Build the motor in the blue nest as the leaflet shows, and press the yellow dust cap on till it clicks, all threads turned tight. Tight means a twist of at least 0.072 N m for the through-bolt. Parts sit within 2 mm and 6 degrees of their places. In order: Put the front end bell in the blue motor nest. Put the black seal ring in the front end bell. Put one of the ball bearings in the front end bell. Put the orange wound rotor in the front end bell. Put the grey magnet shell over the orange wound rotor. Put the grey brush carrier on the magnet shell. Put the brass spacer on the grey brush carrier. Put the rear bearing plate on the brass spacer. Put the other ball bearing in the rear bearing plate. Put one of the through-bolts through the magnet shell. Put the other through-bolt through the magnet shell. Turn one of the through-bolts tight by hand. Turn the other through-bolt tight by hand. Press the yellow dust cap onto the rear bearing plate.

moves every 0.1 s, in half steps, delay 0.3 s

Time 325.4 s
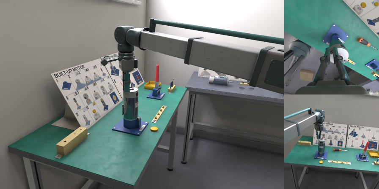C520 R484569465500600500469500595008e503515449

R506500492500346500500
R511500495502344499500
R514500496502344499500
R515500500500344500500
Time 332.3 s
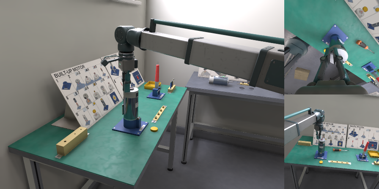C520 R484569465500600500464500593008e504515449

R501500502502500501510
R501500502502498501507
hold
R500500500500498500500
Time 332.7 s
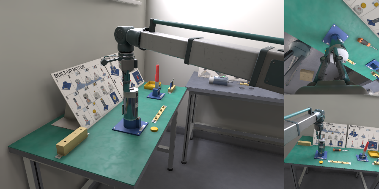C520 R484569465500600500469500595008e503515449

R500498500
R504492507500498500500
R506484515500494500500
R506484517500480500500
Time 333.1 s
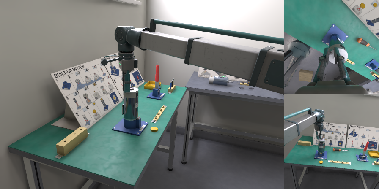C520 R484569465500600501468499595015e504515449

R506488517500468500500
R507492513500458500500
R505496511500454500500
R504498509500452500500
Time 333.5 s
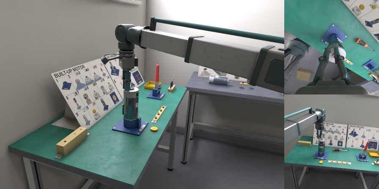C520 R485567467499600500462500593015e504513450

R504498509500452500500
R505498511500452500500
R503498512500452500500
R504500514499452498500
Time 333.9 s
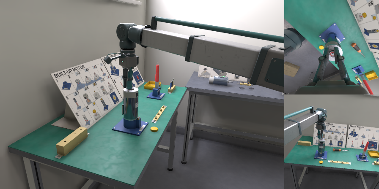C520 R486567469499600500437500578015e505513452

R505500513499452498500
R505500513500452500500
R505500513500452500500
R505500513500454500500
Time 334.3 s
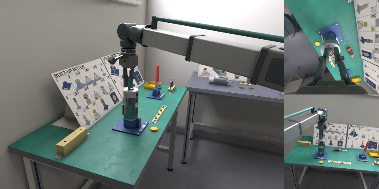C520 R486567471500600500420500560015e505512454

R505500513500454500500
R505500513500454500500
R506500515500452500500
R506500515500452500500
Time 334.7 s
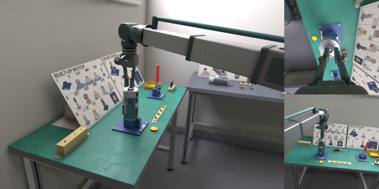C520 R487567473500600500407500537015e506512456

R506500515500452500500
R506500515500452500500
R506500515500452500500
R506500515500452500500
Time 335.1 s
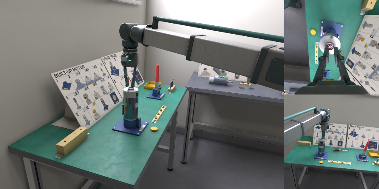C520 R488567475500600500401500510015e506512458

R506500515500454500500
R506500515500454500500
R506500515500454500500
R505502513500454500500
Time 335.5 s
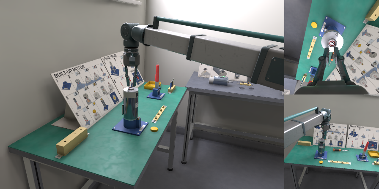C520 R489567478500600500402500480015e507512461

R504502514500458500500
R503506510500472500500
R502512506
R501518502
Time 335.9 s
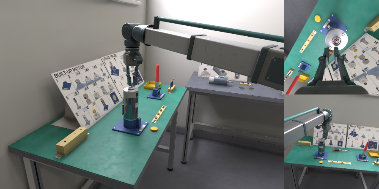C520 R490567480500600499411500455015e508513463

R500518500
R500514500
hold
hold
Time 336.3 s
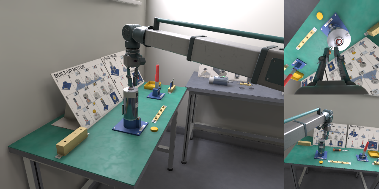C520 R490569481500600499414500450015e508514464

R500504500500500500493
R502504499500508500500
R504502501500550500500
R509502502499596498500
R511502501499632498500
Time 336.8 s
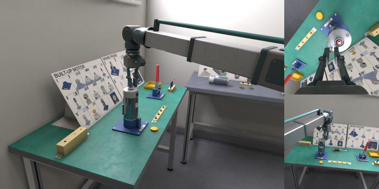C520 R490569481499600500413499450013e508515464

R512500499499650498500
R512500497502656499500
R511500495502656499500
R511500493500656500500
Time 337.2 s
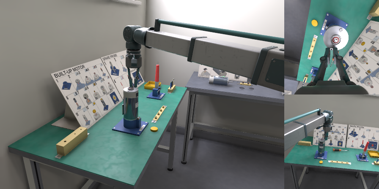C520 R492569481500600500400500499009e509515464

R508500492500640500504
R503500497500558500500
R499500502500464500500
R493500506500390500500
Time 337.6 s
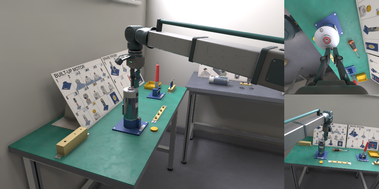C520 R494569480500600500444500583009e511515462

R492500508500358500500
R489500507500348500500
R486500504500344500500
R486500502500344500500
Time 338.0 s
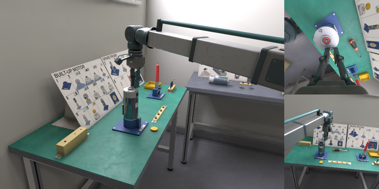C520 R493569481500600500424500565013e511515463

R487500499500352500495
R493500498500394500500
R498500499500448500500
R502500499500526500500
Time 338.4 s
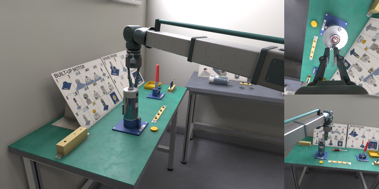C520 R491569481500600500404500474013e509515464

R507500502500590500500
R511500501500630500500
R512500499500648500500
R512500497500654500500
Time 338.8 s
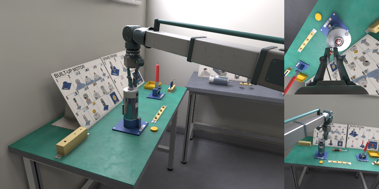C520 R491569481500600500407500462009e509515464

R511500495500656500500
R511500493500656500500
R508500492500640500504
R503500497500558500500
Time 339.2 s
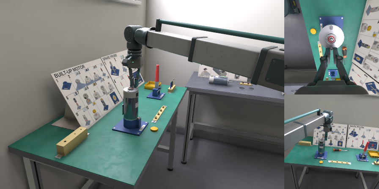C520 R493569481500600500415500552009e511515463

R499500502500464500500
R493500506500390500500
R489500507500358500500
R489500507499348498500
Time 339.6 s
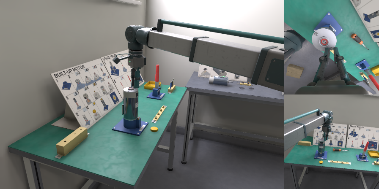C520 R494569480500600500445499584013e511515462

R488500503499344498500
R488500501500344500500
R487500499500352500495
R491500498500394500500
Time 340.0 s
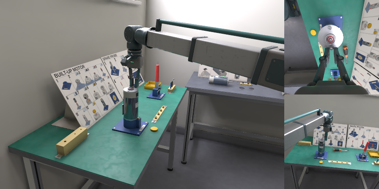C520 R492569481500600500401500517013e510515463

R496500499500448500500
R502500501500526500500
R507500502500590500500
R511500501500632500500
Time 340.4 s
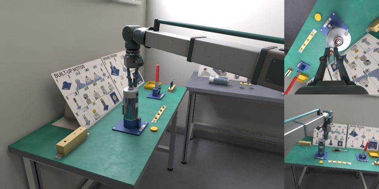C520 R490569481500600500412500453009e508515463

R512500499500648500500
R512500497500654500500
R511500495500656500500
R510500491500656500500
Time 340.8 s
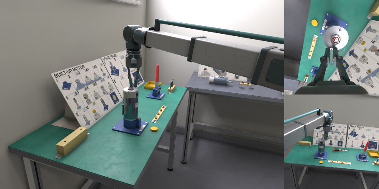C520 R492569481500600500400500500009e509515464

R508500492500640500504
R503500495500558500500
R497500503500464500500
R493500506500390500500
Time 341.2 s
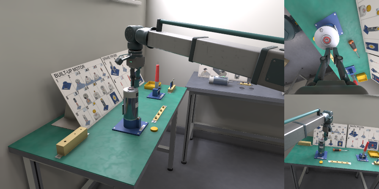C520 R494569480500600500444500583009e511515462

R492500508500358500500
R489500507500346500500
R489500505500344500500
R488500501500344500500
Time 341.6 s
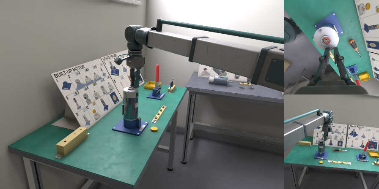C520 R493569481500600500424500566013e511515463

R489500497500352500495
R491500498500394500500
R496500499500450500500
R502500501500526500500
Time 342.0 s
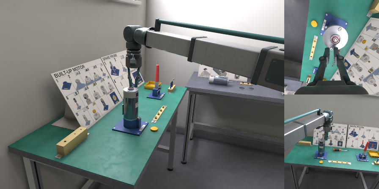C520 R491569481500600500401500484013e509515464

R507500502500588500500
R511500501500630500500
R513500501500648500500
R512500497500654500500
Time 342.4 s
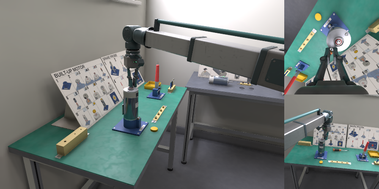C520 R491569481500600500405500470009e509515464

R511500495500656500500
R511500493500658500500
R508500492500650500500
R504500493500608500500
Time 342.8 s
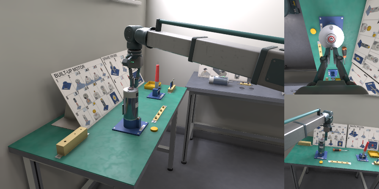C520 R493569481500600500409499542009e510515463

R501500496500560500500
hold
R500500500
hold
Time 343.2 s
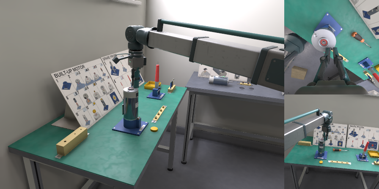C520 R494569480500600501466499594009e512515462

hold
R499500504500450500504
R496500507500400500500
R492500510499362498500
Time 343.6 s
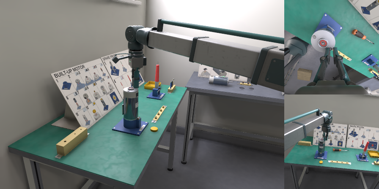C520 R494569480500600501468499595009e512515462

R490500509499350498500
R489500505499346498500
R488500503498344501500
R488500501498344501500
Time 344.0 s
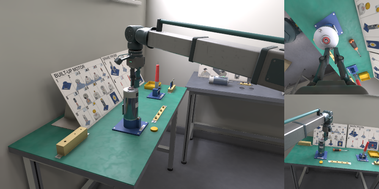C520 R493569481500600500425500566013e511515463

R489500499498352501495
R491500498500392500500
R496500499500448500500
R502500501500526500500
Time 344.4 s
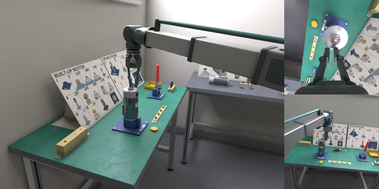C520 R491569481500600500401500484013e509515464

R507500502500590500500
R511500501500632500500
R513500501500648500500
R512500497500654500500
